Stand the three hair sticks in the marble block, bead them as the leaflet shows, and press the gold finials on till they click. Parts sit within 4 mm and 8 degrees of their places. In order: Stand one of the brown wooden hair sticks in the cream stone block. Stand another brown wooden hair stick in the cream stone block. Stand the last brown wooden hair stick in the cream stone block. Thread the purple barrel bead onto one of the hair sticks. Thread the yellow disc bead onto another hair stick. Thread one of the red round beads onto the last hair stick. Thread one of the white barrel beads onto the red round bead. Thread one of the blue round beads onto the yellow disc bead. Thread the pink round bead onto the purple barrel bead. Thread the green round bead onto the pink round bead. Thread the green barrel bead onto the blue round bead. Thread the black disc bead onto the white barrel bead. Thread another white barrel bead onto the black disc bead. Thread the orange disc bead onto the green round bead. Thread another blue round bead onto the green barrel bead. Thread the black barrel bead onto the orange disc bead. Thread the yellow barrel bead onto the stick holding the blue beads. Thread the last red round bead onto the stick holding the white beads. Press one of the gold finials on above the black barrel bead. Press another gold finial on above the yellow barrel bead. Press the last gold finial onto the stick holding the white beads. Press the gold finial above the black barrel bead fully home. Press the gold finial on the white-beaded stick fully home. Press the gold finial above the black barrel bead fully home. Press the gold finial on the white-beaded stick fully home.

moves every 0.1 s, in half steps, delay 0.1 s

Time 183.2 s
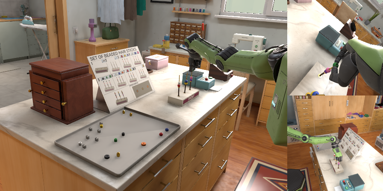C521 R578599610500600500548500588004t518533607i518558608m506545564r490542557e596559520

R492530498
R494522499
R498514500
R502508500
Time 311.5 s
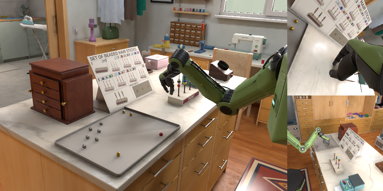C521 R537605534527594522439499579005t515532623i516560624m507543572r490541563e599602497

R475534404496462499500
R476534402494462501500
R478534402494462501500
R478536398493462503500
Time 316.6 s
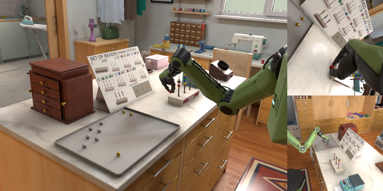C521 R541598543534590526439500580003t516533624i516558625m506544567r490541559e599595503

R539462592501538506500t500507498
R540462587501538508500
R541462583501538510500
R541466579498536512500
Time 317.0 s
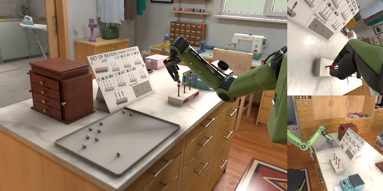C521 R549590562536592517464497593003t515533624i516558626m506545565r490542558e599584511

R542472575498536514500
R539482568498534514500
R534492559496530514500
R524502542496524512500
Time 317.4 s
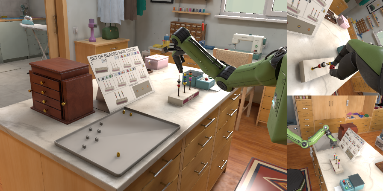C521 R557585577530595505490498599003t515533624i516558626m506545565r490542558e598575515

R514508526497516508500
R507508511497508504500i501494498
Rt501505499i501496499m500500501
Rr500499501
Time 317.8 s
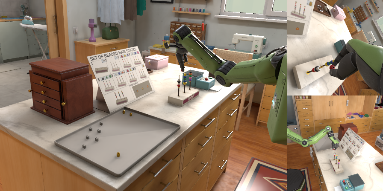C521 R559585582526597499500501600003t515533624i516558626m506545565r490542558e597573516

Rm500499502r500499502
Rt500505499
hold
R494508499500496500500
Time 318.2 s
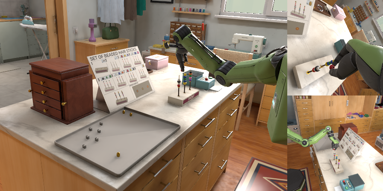C521 R559585582526597500500500600003t516533624i516559626m506544567r490541560e597573516

R480520501500490500500
R476528501500490500500
R486524500
R498518500
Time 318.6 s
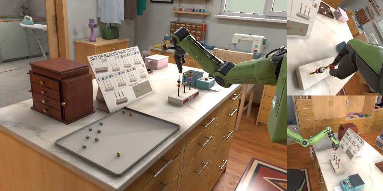C521 R555589582526597501495500600003t515533624i516559626m507544567r490541560e596575514

R502516500
R502514498
R500508498
hold
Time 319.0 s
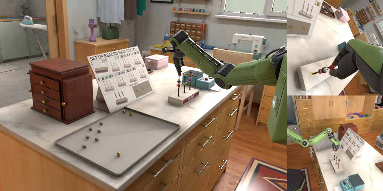C521 R555592582526596501495500600003t515533624i516559626m507544567r490541560e596576514

hold
hold
hold
hold
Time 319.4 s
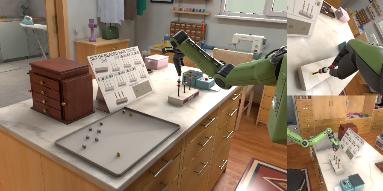C521 R555592582526596501495500600003t515533624i516559626m507544567r490541560e596576514

R502502498500502500500
hold
hold
R500502500
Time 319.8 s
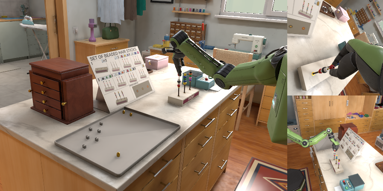C521 R555592582526597501496500600003t515533624i516559626m507544567r490541560e596576514

hold
hold
hold
R500510498
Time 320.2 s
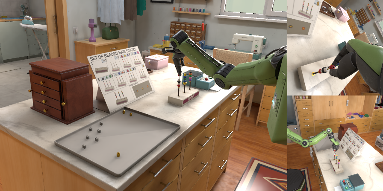C521 R555592582526597501496500600003t515533624i516559626m507544567r490541560e596576514

R498516500
R498520500
R498518500
R500514500500502500500
